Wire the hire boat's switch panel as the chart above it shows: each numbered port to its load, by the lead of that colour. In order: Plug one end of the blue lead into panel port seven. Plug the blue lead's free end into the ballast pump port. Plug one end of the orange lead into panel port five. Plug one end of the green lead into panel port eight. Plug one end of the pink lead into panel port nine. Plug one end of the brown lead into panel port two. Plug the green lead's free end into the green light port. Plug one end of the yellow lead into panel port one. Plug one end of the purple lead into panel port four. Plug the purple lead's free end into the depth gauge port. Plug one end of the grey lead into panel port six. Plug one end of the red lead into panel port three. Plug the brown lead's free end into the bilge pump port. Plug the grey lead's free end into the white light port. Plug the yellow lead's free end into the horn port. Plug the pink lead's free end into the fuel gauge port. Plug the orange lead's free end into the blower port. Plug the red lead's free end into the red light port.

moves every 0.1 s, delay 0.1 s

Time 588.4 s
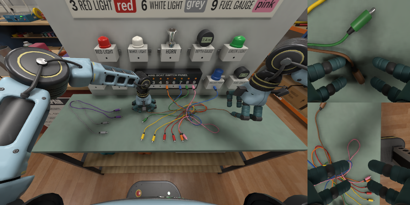C548 R580581313500600500492500400026t519479609i519521609m481521609r481479609e626545255 L487624348499600500401500489037t519527611i519474611m481473611r481527611e436533302 E500548

L499502501
hold
hold
L499500499
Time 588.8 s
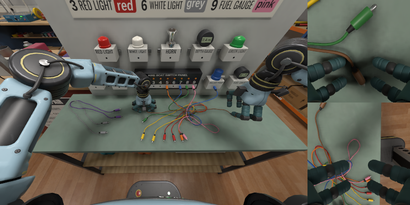C548 R580581313500600500492500400026t519479609i519521609m481521609r481479609e626545255 L487625349499600500401500489037t519527611i519474611m481473611r481527611e437534302 E500548

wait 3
L500500498497495499500t500497498i500503498m500503498r500497498
L501500497494490499500
L503500495489484497500t500497498m500503498
L504500495487479496500t500497499i500503499m500503499r500497499
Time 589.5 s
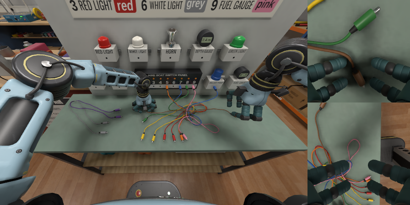C548 R580581313500600500492500400026t519479609i519521609m481521609r481479609e626545255 L487625348500600496402500482033t519525610i519476610m481475610r481525610e437535303 E500548

L504500495487479496500t500495500i500505500m500504500r500496500
L503501495489481496500t500495500i500505500m500505500r500495500
L502502496493488497500t500495500i500505500m500505500r500495500
L501503497t500495500i500505500m500505500r500495500
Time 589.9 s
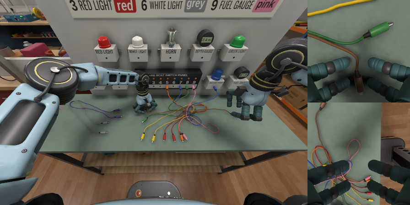C548 R580581313500600500492500400026t519479609i519521609m481521609r481479609e626545254 L489626346507598483409500459023t519519609i519480609m481479609r481520609e438539304 E500548

L500503498499498499500t500495500i500505500m500505500r500495500
Lt500495500i500505500m500505500r500495500
L499503499t500495500i500505500m500504501r500496501
Lt500495500i500505500m500504501r500496501
